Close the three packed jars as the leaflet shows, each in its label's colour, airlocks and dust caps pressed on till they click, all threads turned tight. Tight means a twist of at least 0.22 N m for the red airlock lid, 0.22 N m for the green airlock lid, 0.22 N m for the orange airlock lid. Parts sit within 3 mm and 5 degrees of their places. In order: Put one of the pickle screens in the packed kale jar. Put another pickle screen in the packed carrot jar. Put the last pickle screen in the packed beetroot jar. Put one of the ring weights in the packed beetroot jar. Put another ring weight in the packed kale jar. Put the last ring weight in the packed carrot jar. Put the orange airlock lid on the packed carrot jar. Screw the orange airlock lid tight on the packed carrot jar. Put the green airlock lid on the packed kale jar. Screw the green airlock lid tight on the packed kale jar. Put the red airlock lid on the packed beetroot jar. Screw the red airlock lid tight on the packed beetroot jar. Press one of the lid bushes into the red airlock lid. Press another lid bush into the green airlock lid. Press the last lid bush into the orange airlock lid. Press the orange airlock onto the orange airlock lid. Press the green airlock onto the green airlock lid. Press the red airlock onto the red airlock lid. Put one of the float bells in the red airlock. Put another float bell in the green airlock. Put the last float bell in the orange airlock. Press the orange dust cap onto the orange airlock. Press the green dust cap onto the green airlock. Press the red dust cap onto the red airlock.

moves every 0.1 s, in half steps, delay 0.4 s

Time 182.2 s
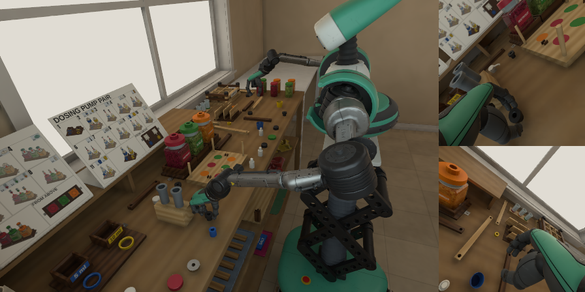C530 R534619594500600499416501554032t516523625i523570626m506570626r490540566l478539560e636591599 L472663415499600500581501441030t515477625i524433626m506430625r490460566l478461559e558585357

Lt500496499i500504499m500501499
Lt501490499i499506499m500501499r500500499
L500496500t501487498i499506498m500501499r500500497l501500497
L500480500m500503499
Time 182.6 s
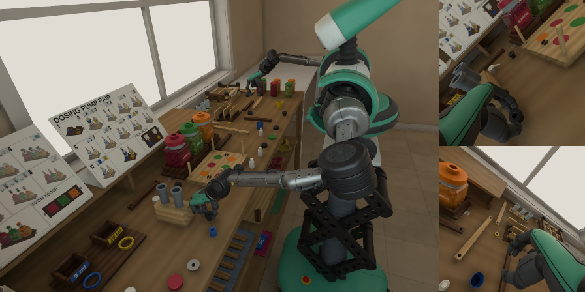C530 R534619594500600499416501554032t516523625i523570626m506570626r490540566l478539560e636591599 L472663415499600500581501441026t515476625i524435626m506436626r490460566l478461559e558585357

L500458500500498500500i499507498r500500497
L499430502m500504498r500500497l500500498
L499408504498496499500l500500498
L496396511498496499500t501489498i499508498r500500497l500499498
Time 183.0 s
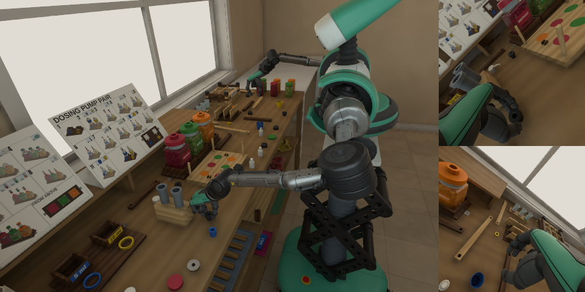C530 R534619594500600499416501554032t516523625i523570626m506570626r490540566l478539560e636591599 L472663415499600500581501441024t515474625i524436626m506435625r490460564l479461558e558585357

L491394520501494498500t501487497m500504499r500500497l501499498
L482400536501494498500t502486497i498508498m500505499l500499498
L474410555498494499500r500499498l500499498
L467426571498492499500
